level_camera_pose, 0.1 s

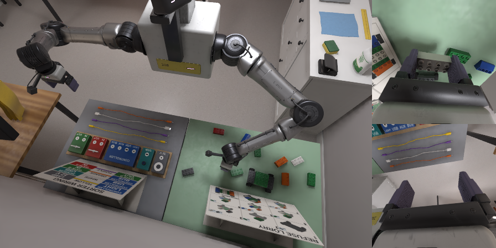R -573 675 522, 0 100 0, -97 0 23, 94. L 141 1032 259, 0 100 0, 42 0 91, 62. Camera 1110, -6 90 43, 100 7 0
R357669381500600500403500523094 L535758315500600500542500591062

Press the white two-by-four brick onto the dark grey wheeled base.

L547756309500600500538500592052
